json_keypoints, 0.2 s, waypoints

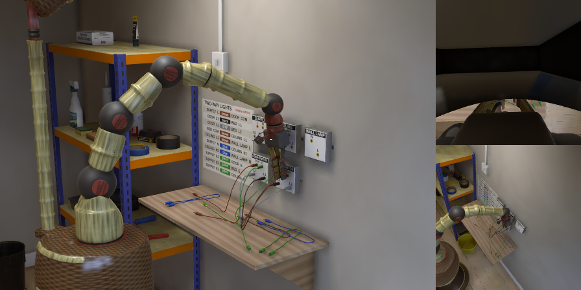R 608 -382 219, 17 -6 -98, -35 -94 0, 10. Base. Camera -1266 -1382 854, 80 55 -24, 57 -82 0
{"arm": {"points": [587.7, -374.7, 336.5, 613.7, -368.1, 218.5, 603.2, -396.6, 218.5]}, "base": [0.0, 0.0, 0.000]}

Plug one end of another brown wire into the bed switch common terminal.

{"arm": {"points": [595.5, -377.1, 336.9, 621.2, -376.2, 219.3, 614.1, -395.3, 219.3]}, "base": [0.1, 0.0, 0.000]}
